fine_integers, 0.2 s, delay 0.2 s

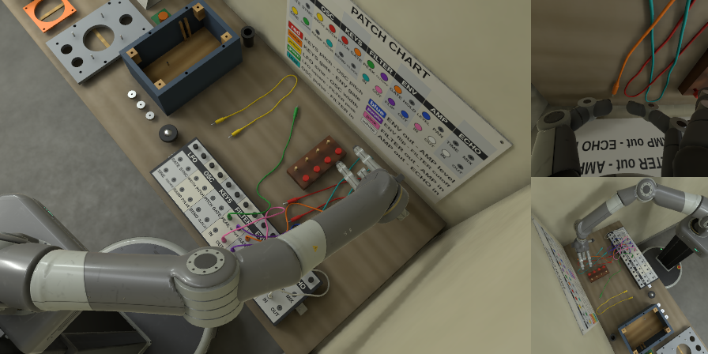R 750 -416 59, 39 3 -92, 12 99 8, 21, tips 0 -23 158, 30 125 157, 0 21 160, -30 125 157. Base. Camera 311 -425 1184, 23 22 -95, 66 -75 -2
75048,-41605,5915,1872,27315,777,2090,0,-2334,15812,3034,12455,15696,0,2086,16038,-3035,12458,15685,0,0,0

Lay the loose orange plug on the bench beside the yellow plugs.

75073,-41344,5663,1844,27323,774,2099,0,-2321,15816,3034,12440,15712,0,2076,16044,-3034,12380,15745,0,0,-3
